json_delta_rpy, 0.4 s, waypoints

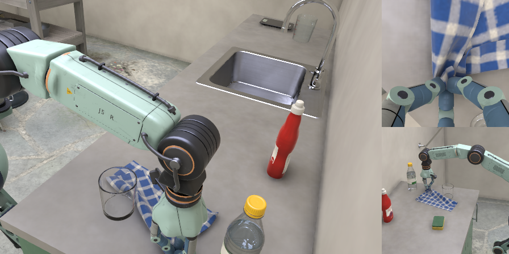R 643 -13 944, -1 0 -100, 88 47 -1, 2, tips 0 -7 148, 7 6 148, -8 6 148. Camera 759 -344 1469, -28 78 -56, 91 40 11

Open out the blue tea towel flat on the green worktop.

{"arm": {"position": {"x": 1.4, "y": -6.6, "z": -6.7}, "rotation": {"roll": -0.1, "pitch": -0.1, "yaw": 0.0}, "grip": 0.00, "thumb": {"thumb_x": 0.0, "thumb_y": 10.1, "thumb_z": -4.8}, "index": {"index_x": -10.7, "index_y": -7.3, "index_z": -6.2}, "middle": {"middle_x": 10.5, "middle_y": -7.5, "middle_z": -6.5}}}
